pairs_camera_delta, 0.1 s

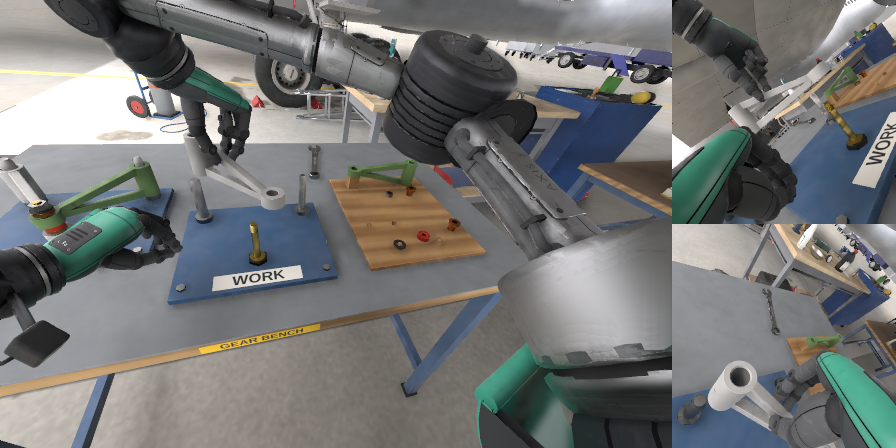R -188 -117 419, -10 77 63, 53 -50 69, 8, tips 15 33 125, 23 56 126, 5 57 125, -10 42 56, -22 41 51. L -266 39 404, 14 28 95, -38 90 -21, 0, tips 15 -41 123, 21 -51 125, 4 -50 125, -12 -51 122, -27 -53 110. Base. Head -31 30. Camera 373, 11 -76 -64

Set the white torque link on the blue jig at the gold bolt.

R: position x=-24 y=+10 z=-2 rotation rx=-0.3 ry=+2.2 rz=+2.4 grip=-8 thumb thumb_x=+3 thumb_y=+24 thumb_z=-9 index index_x=-2 index_y=-13 index_z=-5 middle middle_x=+0 middle_y=-10 middle_z=-5 ring ring_x=+0 ring_y=+0 ring_z=+0 little little_x=+1 little_y=+0 little_z=+0 | L: position x=+1 y=+1 z=+0 thumb thumb_x=+1 thumb_y=-3 thumb_z=-1 index index_x=+0 index_y=+2 index_z=-1 middle middle_x=+0 middle_y=+0 middle_z=+0 ring ring_x=+0 ring_y=+0 ring_z=+0 little little_x=+0 little_y=+0 little_z=+0 | base forward=+0 left=+0 turn_left=+0.0
